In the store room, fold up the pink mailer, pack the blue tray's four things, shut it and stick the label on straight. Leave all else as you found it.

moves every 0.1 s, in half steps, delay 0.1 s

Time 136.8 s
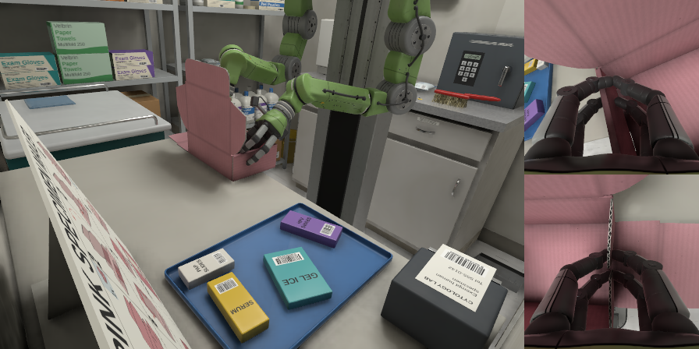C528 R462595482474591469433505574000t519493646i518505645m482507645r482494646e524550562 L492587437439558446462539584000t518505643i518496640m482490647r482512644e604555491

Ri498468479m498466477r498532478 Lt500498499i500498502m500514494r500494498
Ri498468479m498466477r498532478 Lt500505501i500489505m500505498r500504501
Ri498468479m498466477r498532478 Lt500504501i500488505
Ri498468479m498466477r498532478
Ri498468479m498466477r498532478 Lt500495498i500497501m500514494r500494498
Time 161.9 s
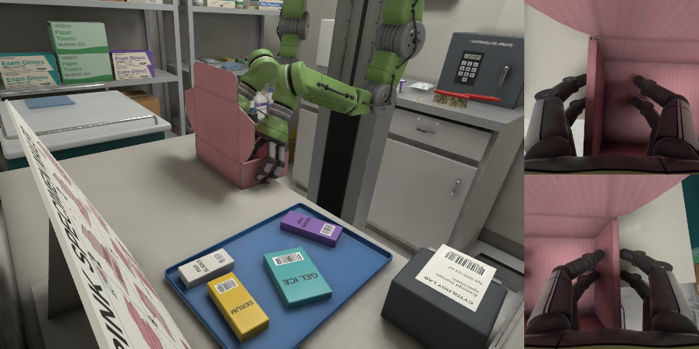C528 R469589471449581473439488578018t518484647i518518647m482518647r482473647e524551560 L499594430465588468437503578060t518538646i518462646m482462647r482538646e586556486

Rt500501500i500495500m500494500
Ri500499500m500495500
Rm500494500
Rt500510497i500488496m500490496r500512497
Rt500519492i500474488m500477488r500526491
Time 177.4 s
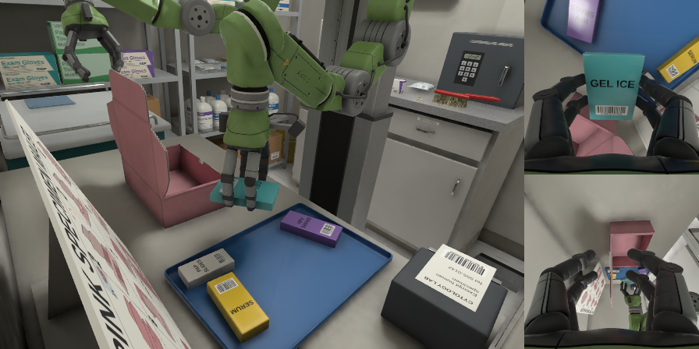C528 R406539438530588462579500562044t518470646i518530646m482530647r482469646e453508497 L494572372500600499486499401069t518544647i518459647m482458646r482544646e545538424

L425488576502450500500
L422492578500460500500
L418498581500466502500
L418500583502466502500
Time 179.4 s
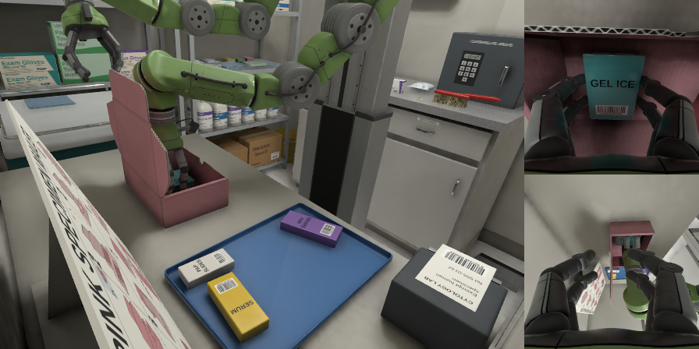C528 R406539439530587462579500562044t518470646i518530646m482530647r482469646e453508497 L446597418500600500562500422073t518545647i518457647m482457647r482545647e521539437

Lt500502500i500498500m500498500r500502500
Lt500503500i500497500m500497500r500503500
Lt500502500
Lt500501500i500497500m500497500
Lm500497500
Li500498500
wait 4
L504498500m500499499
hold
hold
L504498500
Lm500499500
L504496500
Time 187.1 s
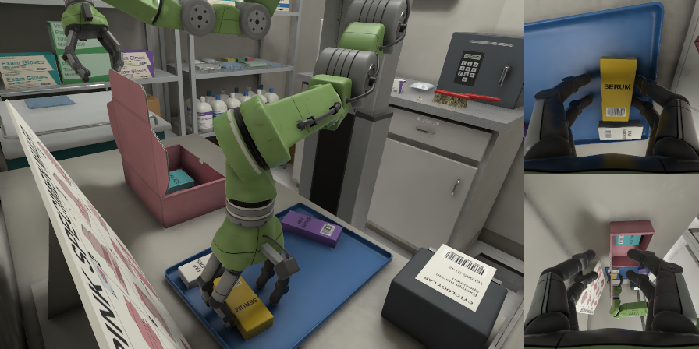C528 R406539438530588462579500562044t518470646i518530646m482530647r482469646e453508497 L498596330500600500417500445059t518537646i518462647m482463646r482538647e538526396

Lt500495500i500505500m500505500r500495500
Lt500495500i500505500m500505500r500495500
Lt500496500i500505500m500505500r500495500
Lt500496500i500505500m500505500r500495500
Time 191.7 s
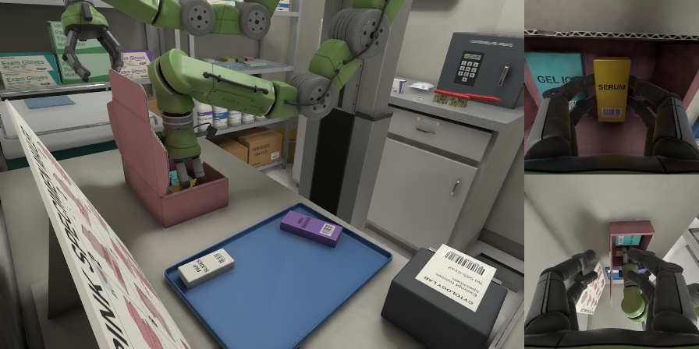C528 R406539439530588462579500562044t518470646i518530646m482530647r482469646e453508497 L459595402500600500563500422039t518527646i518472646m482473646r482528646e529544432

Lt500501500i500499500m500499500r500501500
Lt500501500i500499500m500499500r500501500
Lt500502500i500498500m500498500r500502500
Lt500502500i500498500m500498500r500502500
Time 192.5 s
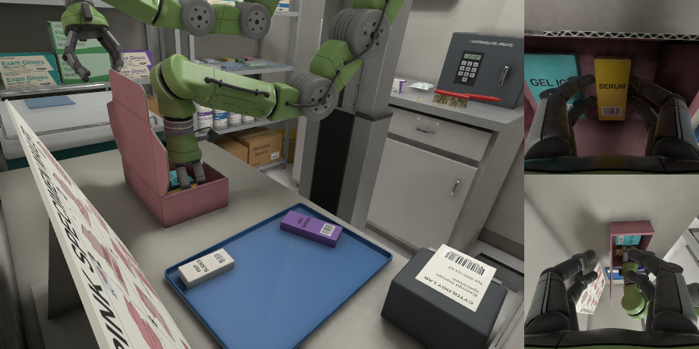C528 R406539439530588462579500562044t518470646i518530646m482530647r482469646e453508497 L459596402500600500563500422051t518534646i518467647m482467646r482534647e530544432

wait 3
Li500499500
hold
L504500498i500501500
hold
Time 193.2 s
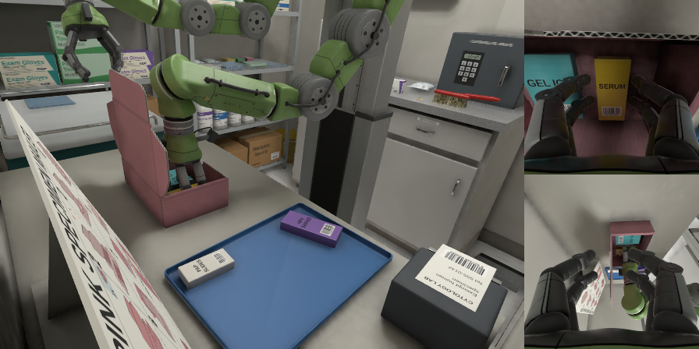C528 R406539439530588462579500562044t518470646i518530646m482530647r482469646e453508497 L459596402500600500563500422058t518535646i518462647m482465646r482535647e530544432

hold
Li500502500
hold
L502496500
L502484500
L504466500t500500501
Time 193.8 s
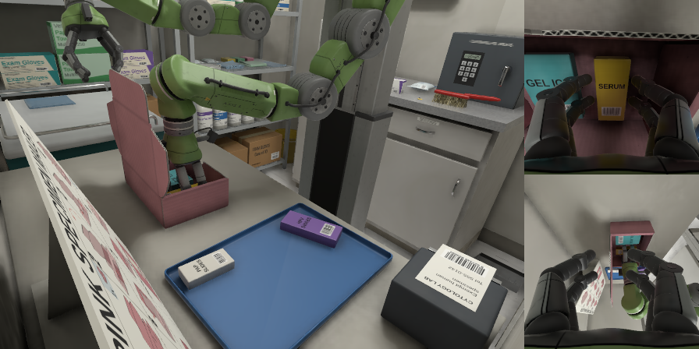C528 R406539439530587462579500562044t518470646i518530646m482530647r482469646e453508497 L459596402500600500563500422056t518535646i518464647m482465646r482535647e530544432

L508440499
L516420496500502500500t500503500i500497500m500497500r500503500
L533418493500510498500t500507500i500493500m500493500r500507500
L553430487502518498500m500493500
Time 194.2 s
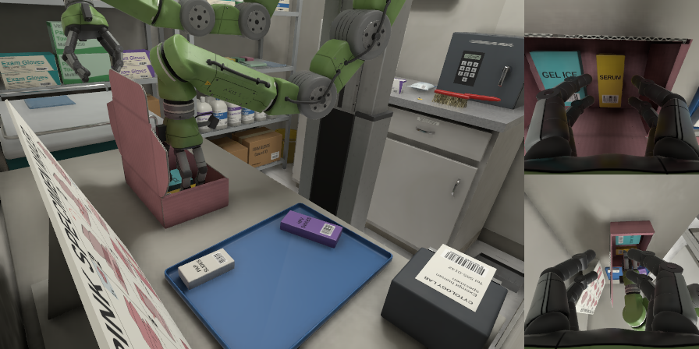C528 R406539439530587462579500562044t518470646i518530646m482530647r482469646e453508497 L460586402499600499562500422056t518536647i518464647m482465646r482536647e529543432

L572450481502528498500t500504500i500496500
L586466475500536498500
L602474472500540498500
L609478469500542498500
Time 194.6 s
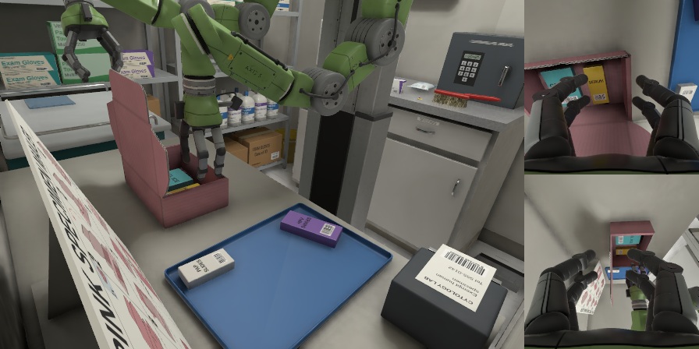C528 R406539439530587462578500562044t518470646i518530646m482530647r482469646e453508497 L473574398499600499547500412068t518542647i518458647m482458646r482542647e537540432

L611484467502544498500
L609490465500544498500
L603500463500546498500
L598508460500550496500
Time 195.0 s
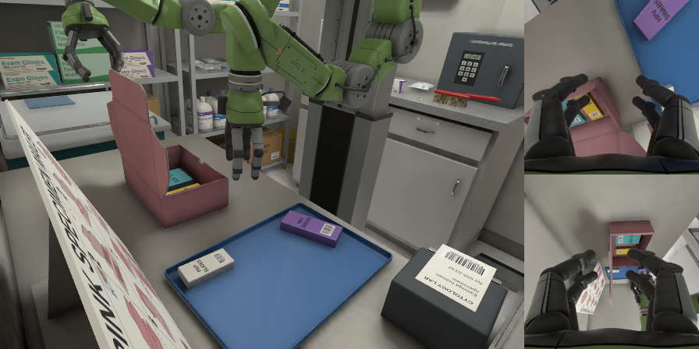C528 R407539439530587462579500562044t518470646i518530646m482530647r482469646e453508497 L495571391499600500519500402068t518542647i518458647m482458646r482542647e553537435

L594516458500552496500
L588518459500550498500
L583518463500546498500
L577516466498542498500
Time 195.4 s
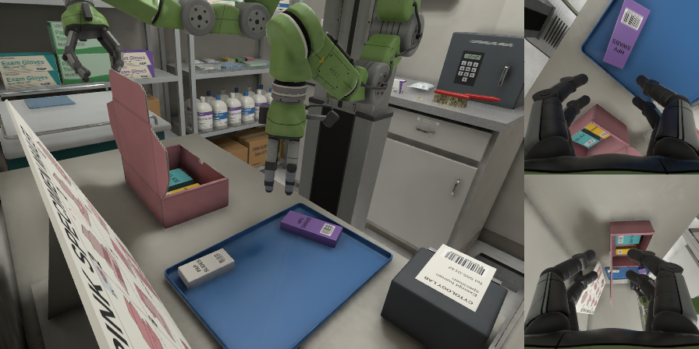C528 R406539438530587462579500562044t518470646i518530646m482530647r482469646e453508497 L514573383499600500484500401068t518542647i518458647m482458646r482542647e562536438

L567516471498536498500
L558512474498532500500
L539508484500522500500
hold
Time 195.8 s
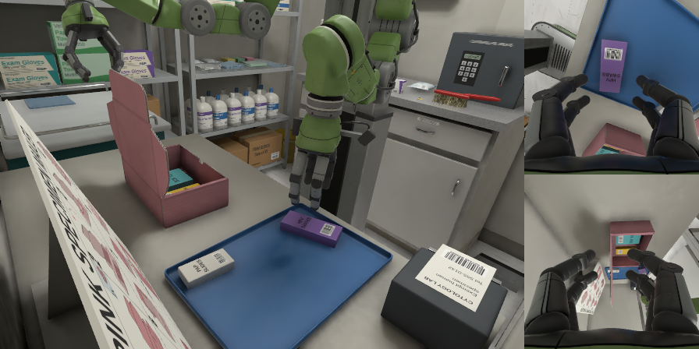C528 R406539438530588462579500562044t518470646i518530646m482530647r482469646e453508497 L527577377499600500458500409068t518542647i518458647m482458646r482542647e566536440

L504500500
hold
L500500502t500498500i500502500m500502500r500498500
L495516507t500495500i500505500m500505500r500495500
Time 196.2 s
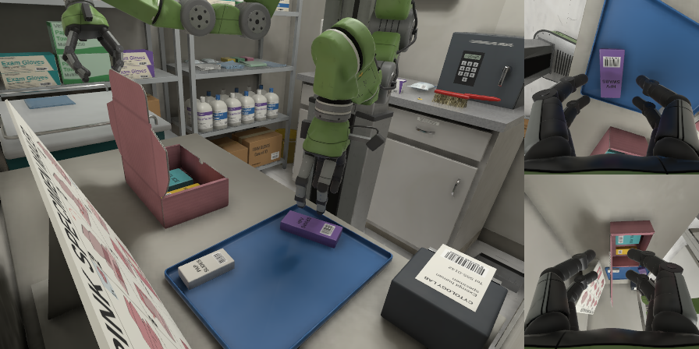C528 R406539438530588462579500562044t518470646i518530646m482530647r482469646e453508497 L529577376499600500454500411068t518542647i518458647m482458646r482542647e566536440

L489536511500502500500
L489550511t500499500i500501500m500501500r500499500
L491554509t500495499i500507499m500507499r500493499
L496550504t500499500i500501500m500501500r500499500
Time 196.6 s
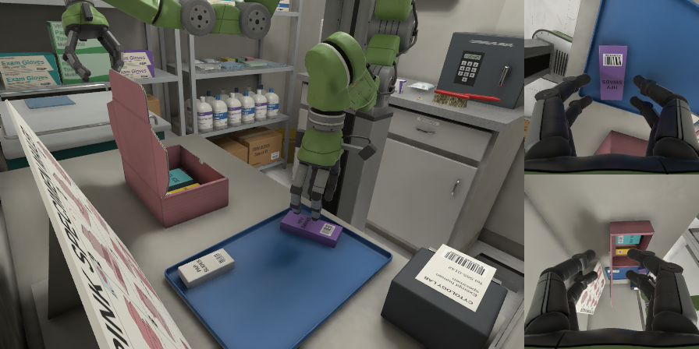C528 R406539439530588462579500562044t518470646i518530646m482530647r482469646e453508497 L527583377500600500453500412060t518538647i518462647m482462646r482538647e566539441

L500544502t500495499i500507499m500507499r500493499
L502532502498500500500t500500501i500499500m500499500r500501500
L502524502t500501500
L502520502t500501501m500498501
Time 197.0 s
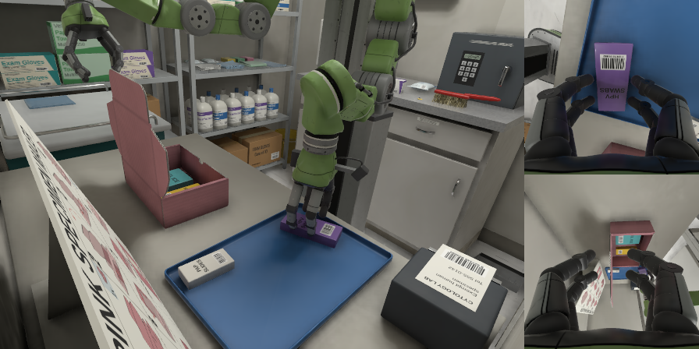C528 R406539438530588462579500562044t518470646i518530646m482530647r482469646e453508497 L527593378500600500453500412052t518535646i518467646m482466646r482533646e567543442

L502518502t500501500
L500512500
hold
hold
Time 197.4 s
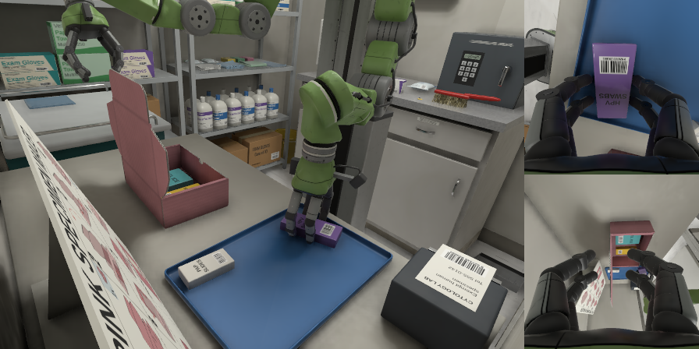C528 R406539438530588462579500562044t518470646i518530646m482530647r482469646e453508497 L527596378500600500453500412056t518536647i518464646m482464647r482536646e567544443

Lt500498500i500501501m500502500r500499501
Lt500495500i500505501m500505500r500495501
Lt500495500i500505500
Lt500494500i500505500m500505500r500495500
L502500502t500494500i500506500m500505500r500494500
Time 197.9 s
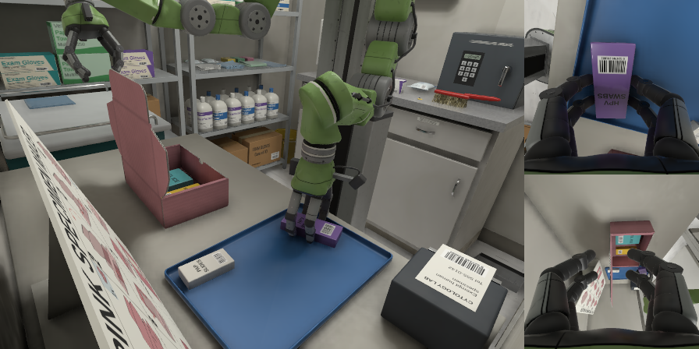C528 R406539438530588462579500562044t518470646i518530646m482530647r482469646e453508497 L527597378500600500453500412048t518531647i518468647m482468647r482532647e567544443

Lt500497499i500505499m500504499r500495499
Lt500491497i500515496m500515496r500486496
Lt500484495i500524493m500524493r500477493
Lt500482495i500526492m500526492r500474492
hold
Lt500483495r500475492
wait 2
L504486502
L502470502
L492444505500496500500
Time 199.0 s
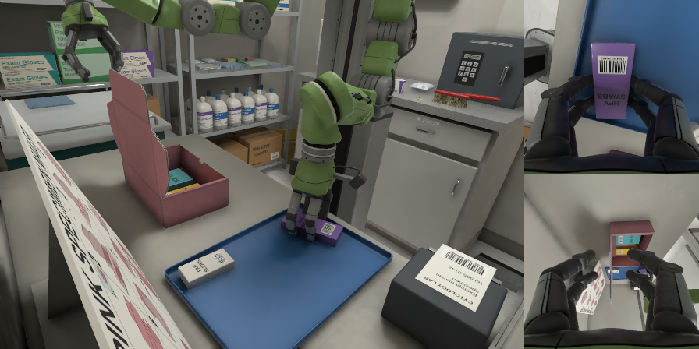C528 R406539438530588462579500562044t518470646i518530646m482530647r482469646e453508497 L527596378500600500453500412044t518529646i518470646m482470646r482529646e567544443

L479426510500490500500
L459424516500466500500
L444436522500442500500
L430448525502430500500
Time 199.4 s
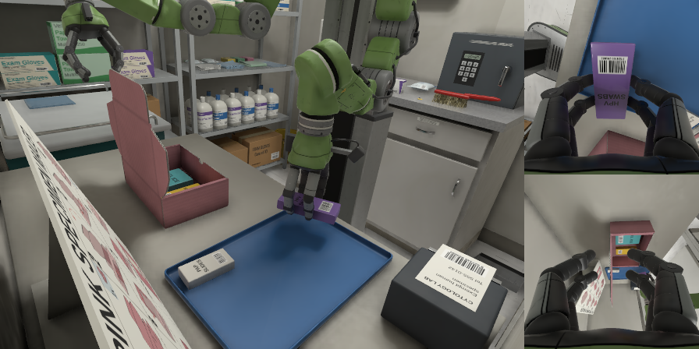C528 R407539438530588462579500562044t518470646i518530646m482530647r482469646e453508497 L523583379500600499463499407044t518529646i518470646m482470646r482529646e566540441

L420454528502428500500
L417460531502426502500
L415468535500430502500
L412478541500450502500
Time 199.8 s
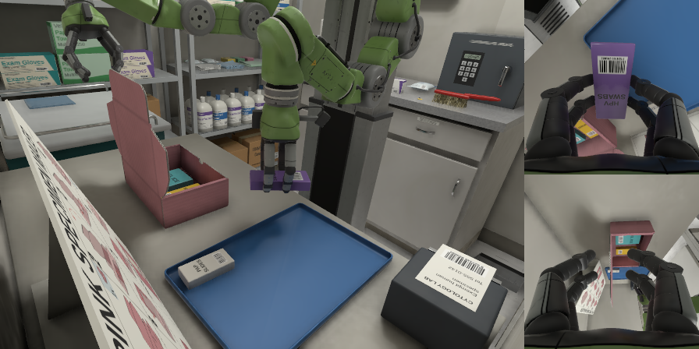C528 R406539438530588462579500562044t518470646i518530646m482530647r482469646e453508497 L507573385500600499513499401043t518529646i518470646m482470646r482529646e558537436

L408486546500470500500
L406492548502480502500
L405496550502482502500
L405500552500484502500
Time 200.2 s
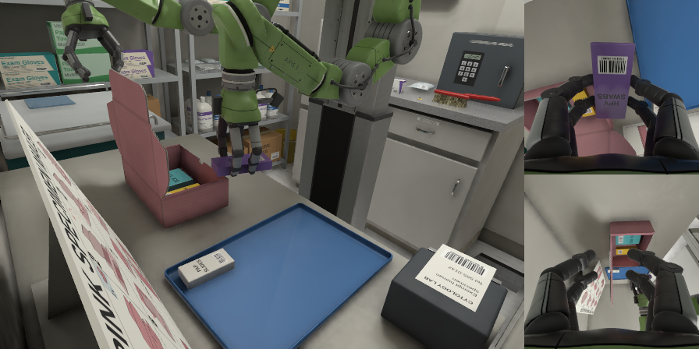C528 R406539438530588462579500562044t518470646i518530646m482530647r482469646e453508497 L487570393501600499540499408043t518529646i518470646m482470646r482529646e547536434

L403500552500484502500
L403500552500484502500
L405500552500482502500
L411506549500484504500
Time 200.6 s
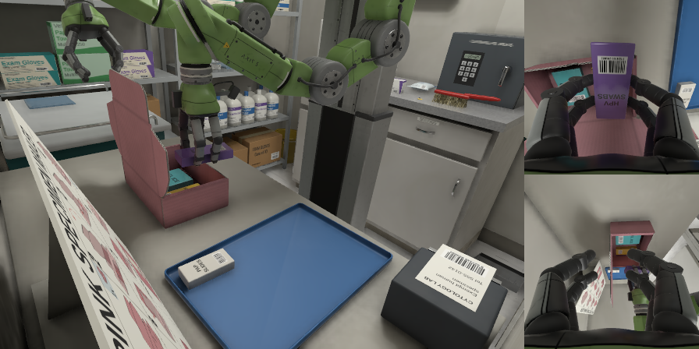C528 R406539438530588462579500562044t518470646i518530646m482530647r482469646e453508497 L467571404501600500551499414043t518529646i518470646m482470646r482529646e533535433

L416512545500484504500
L431528537500486504500
L447546530500490502500
L468570517
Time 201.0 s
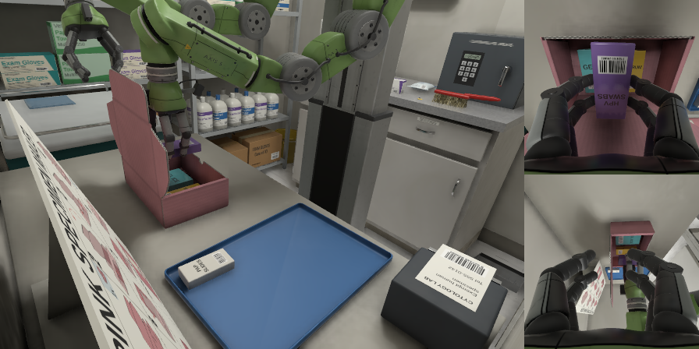C528 R406539439530588462579500562044t518470646i518530646m482530647r482469646e453508497 L449574413501600500561499421043t518529646i518470646m482470646r482529646e519534434

L483582508
L496570502
L502546500
L504528498
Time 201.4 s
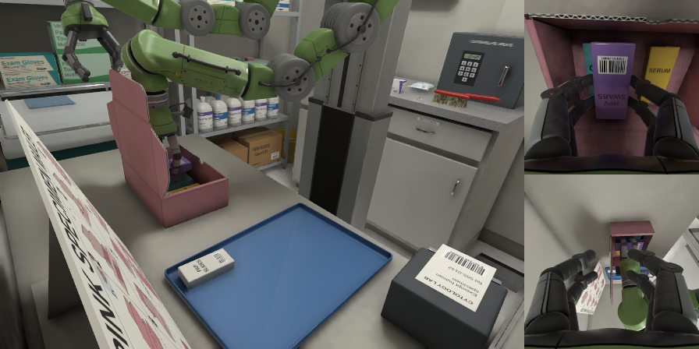C528 R406539439530588462579500562044t518470646i518530646m482530647r482469646e453508497 L444589416502600500563499422043t518529646i518470646m482470646r482529646e517535436

L506522497t500487497i500519495m500519495r500481495
L504512500t500496499i500507499m500507499r500493499
Lt500501500i500499500m500499500r500501500e504482500
Lt500501500m500499500r500501500e504480500
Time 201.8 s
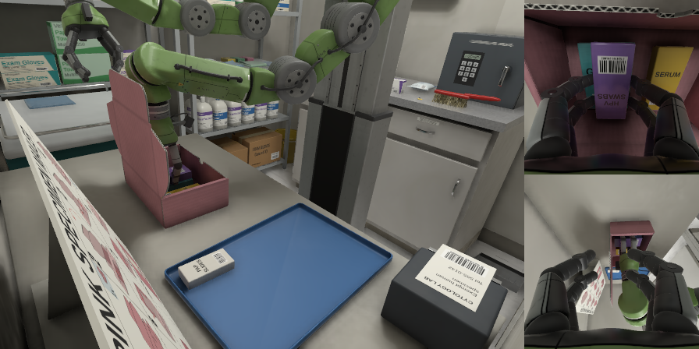C528 R406539439530587462579500562044t518470646i518530646m482530647r482469646e453508497 L444593416500600500562500422044t518530646i518470646m482470646r482530646e518536436

Lt500501500i500498500m500498500r500501500
L504504500500500500500t500502500i500498500m500498500r500502500
Lt500503500i500496500m500496500r500503500
Li500496500r500504500
Li500495501m500496501r500502500e502482500
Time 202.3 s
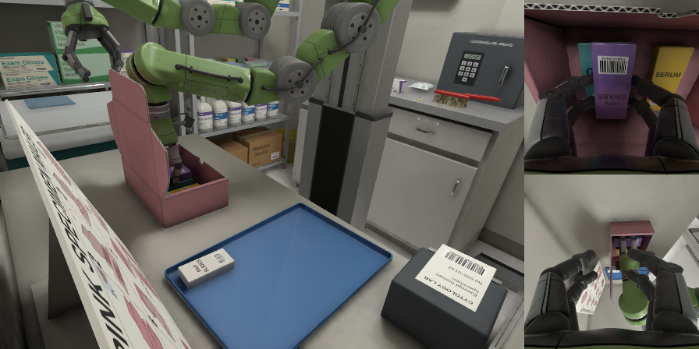C528 R406539439530587462579500562044t518470646i518530646m482530647r482469646e453508497 L444593416500600500563500422050t518534647i518468646m482468646r482533646e518536436

Lm500496501e502480500
Li500495501m500496501e502480500
L504504500
Lm500496500e502480500
Le502480500
Le502480500
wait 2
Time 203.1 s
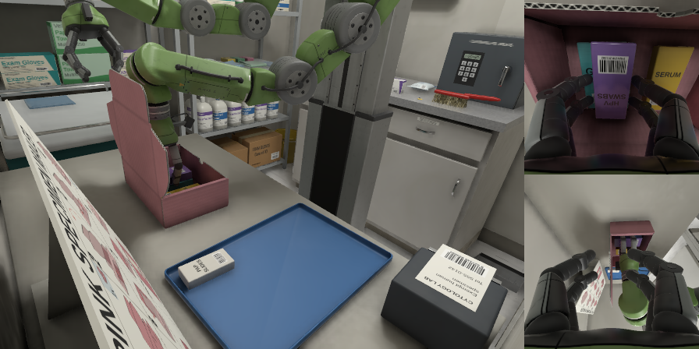C528 R406539439530588462579500562044t518470646i518530646m482530647r482469646e453508497 L444593416500600500563500422054t518535647i518465646m482463646r482535646e518536436

L504490500
L506472499m500499501
L508444495i500499500m500501500
L515426488t500502500m500501500r500502500
L529428473
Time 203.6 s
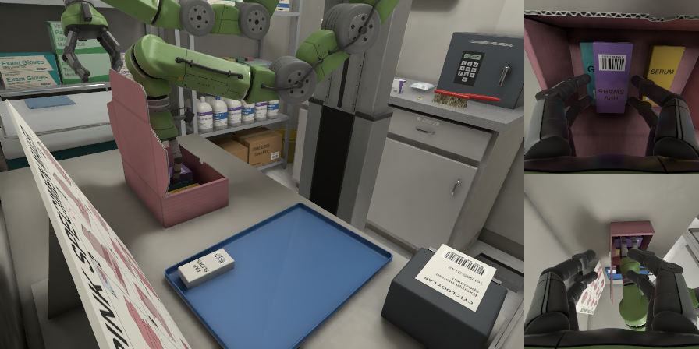C528 R406539439530587462579500562044t518470646i518530646m482530647r482469646e453508497 L444588415500600500562500422057t518535647i518462647m482462647r482535646e518536436

L544442457t500502500r500502500
L560460440
L571472426
L576482420m500499500
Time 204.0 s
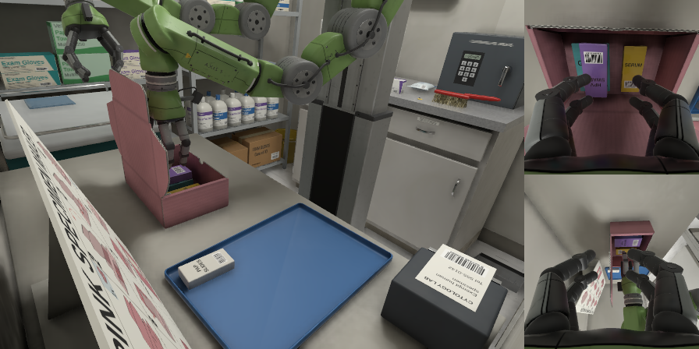C528 R406539439530587462579500562044t518470646i518530646m482530647r482469646e453508497 L452576408499600500562500422059t518537647i518463647m482463646r482537646e522536432

L580484419
L580484419
L578484420
L572488418500502498500
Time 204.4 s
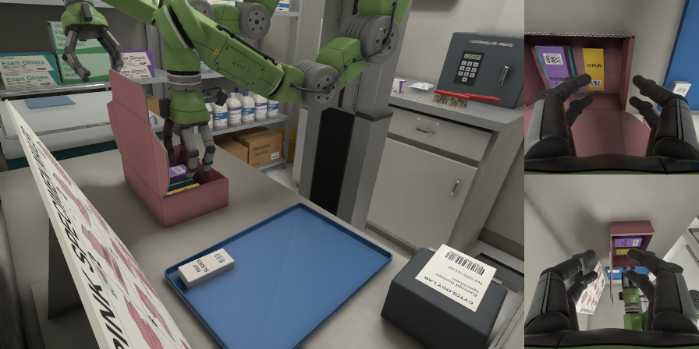C528 R406539438530587462579500562044t518470646i518530646m482530647r482469646e453508497 L467572392499600500562500422059t518537647i518463647m482462646r482537646e531537427

L562492419
L546500417
L528508415
L515514412498502500500
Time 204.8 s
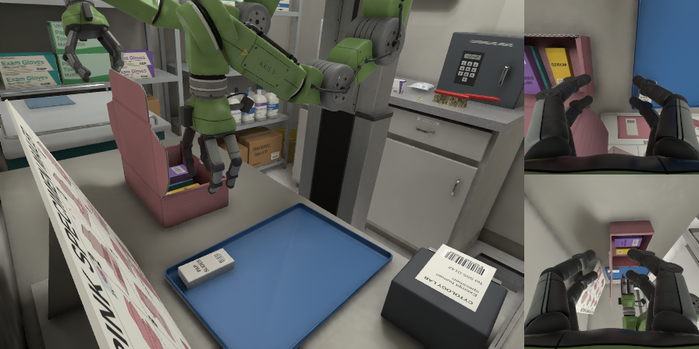C528 R406539439530587462579500562044t518470646i518530646m482530647r482469646e453508497 L479571375500600500562500421059t518537647i518463647m482462646r482537646e535535420

L507516415
L504516421
L503514429
L504512437498502500500
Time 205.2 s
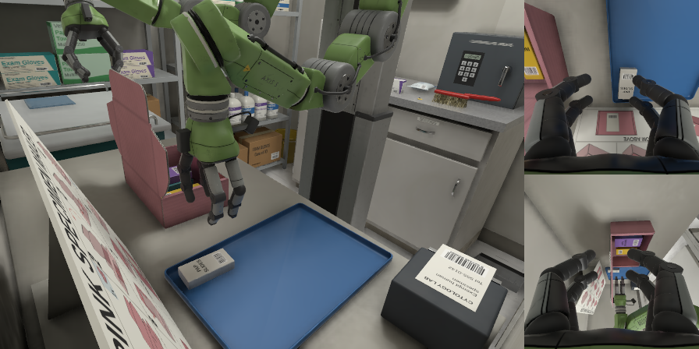C528 R406539438530588462579500562044t518470646i518530646m482530647r482469646e453508497 L481574357500600501561500421059t518537647i518463647m482462646r482537646e533533410

L505510447
L503506470
hold
hold
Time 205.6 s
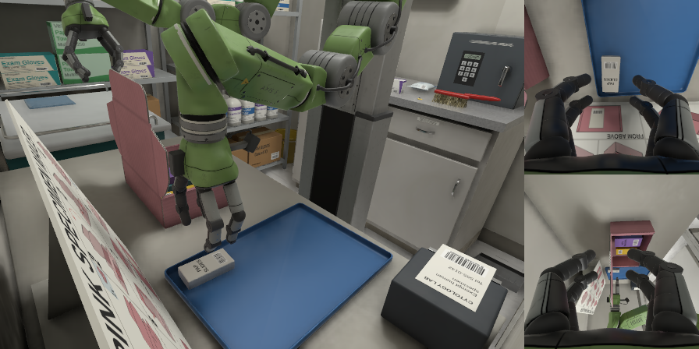C528 R406539438530588462579500562044t518470646i518530646m482530647r482469646e453508497 L481577346500600501560500420059t518537647i518463647m482462646r482537646e531529404

hold
L502498502
L502502502
L502522502
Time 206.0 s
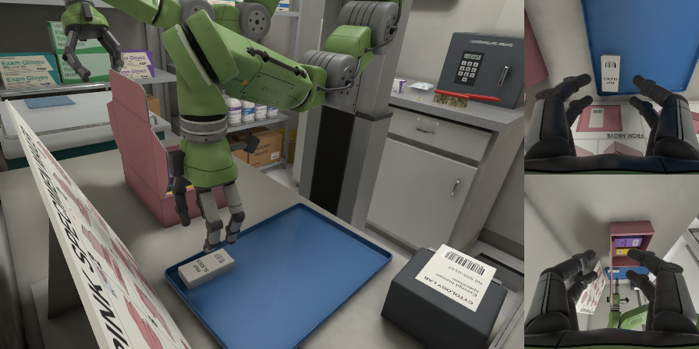C528 R406539438530588462579500562044t518470646i518530646m482530647r482469646e453508497 L481577346500600500560500420059t518537647i518463647m482462646r482537646e531529404

L502544502
L502558502
L502558502500498502500
L504552504
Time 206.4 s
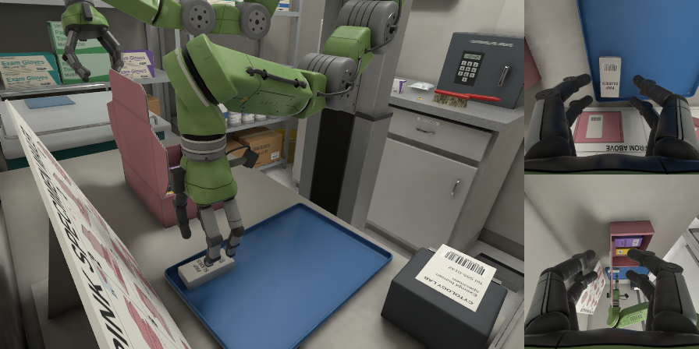C528 R406539438530588462579500562044t518470646i518530646m482530647r482469646e453508497 L481585346501600500560500420059t518537647i518463647m482462646r482537646e532531404

L504540502
L509524493
L515508484498500500500
L518502482
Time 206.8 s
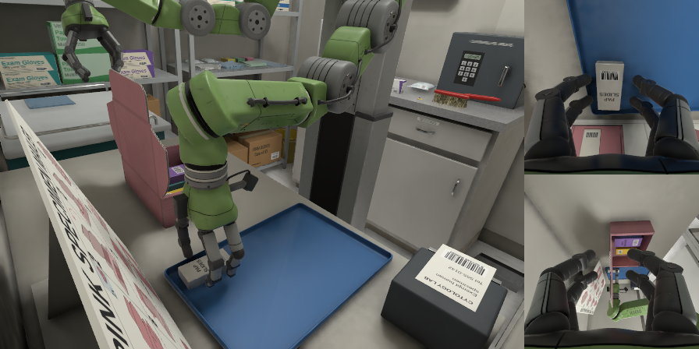C528 R406539438530588462579500562044t518470646i518530646m482530647r482469646e453508497 L482594346500600500561500421059t518537647i518463647m482462646r482537646e533532404

L518502482
L513508489
L506512495
L502508502
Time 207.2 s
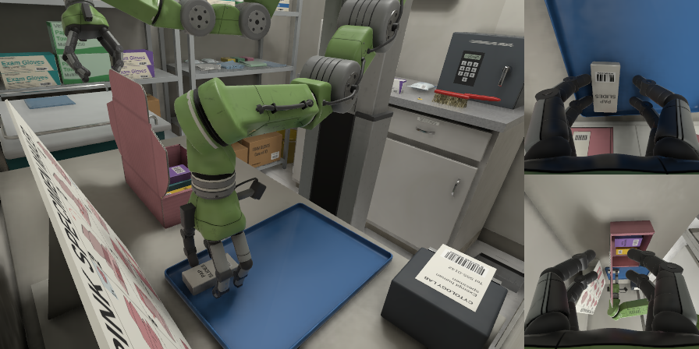C528 R406539438530588462579500562044t518470646i518530646m482530647r482469646e453508497 L485595342500600500561500421059t518537647i518463647m482462646r482537646e534531403

L502502502
hold
Lt500497500i500503500m500503500r500497500
Lt500495500i500505500m500505500r500495500
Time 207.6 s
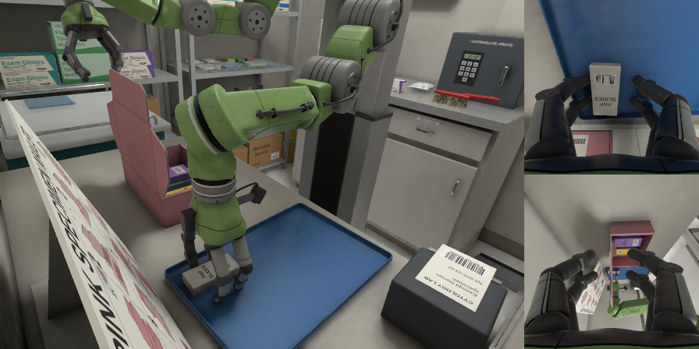C528 R406539438530588462579500562044t518470646i518530646m482530647r482469646e453508497 L485596342500600500561500421059t518537647i518463647m482462646r482537646e534531403

Lt500495500
Lt500495500i500505500m500505500r500495500
Lt500495500i500505500m500505500r500495500
Lt500495500i500505500m500505500r500495500
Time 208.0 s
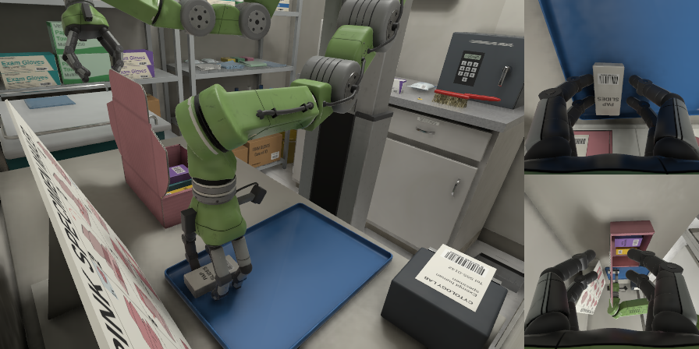C528 R406539438530588462579500562044t518470646i518530646m482530647r482469646e453508497 L485596342500600500561500421048t518531647i518468647m482467646r482532646e534531403

Lt500495500i500505500m500505500r500495500
Lt500495500i500505500m500505500r500495500
Lt500495500i500505500m500505500r500495500
Lt500500499i500501500m500500501r500495500
Lt500494498i500509497m500509498r500492498
